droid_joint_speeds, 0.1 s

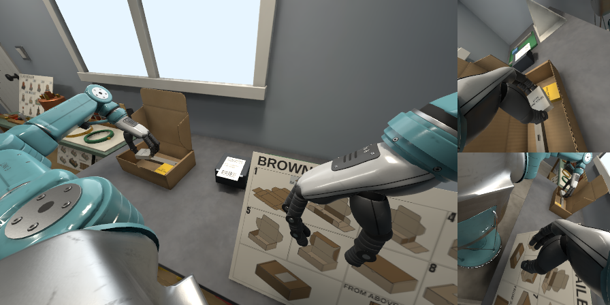R joints 112 3 -64 99 110 -93 1, 337 62 1037, -7 -28 -96, -25 93 -26, 40, tips 15 20 125, 21 74 126, 4 75 125. L joints 113 120 -86 76 121 -96 -83, 226 646 908, 1 0 -100, -73 69 -1, 50, tips 15 -14 124, 21 -78 125, 4 -79 125. Torso joints 179. Base. Head 51 35. Camera 180 69 1248, 51 64 -58, 78 -62 0

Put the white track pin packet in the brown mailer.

[0.00, 0.00, 0.00, 0.01, 0.00, 0.00, 0.01, 0.59, 0.000, 0.000, 0.000, 0.000, 0.000, 0.000, 0.000, 0.000, 0.000, 0.06, -0.19, -0.45, -0.48, 0.04, -0.02, -0.72, 0.64, 0.000, 0.000, 0.000, 0.000, 0.000, 0.000, 0.000, 0.000, 0.000, 0.000, 0.000, 0.000, 0.00, 0.00, 0.00]
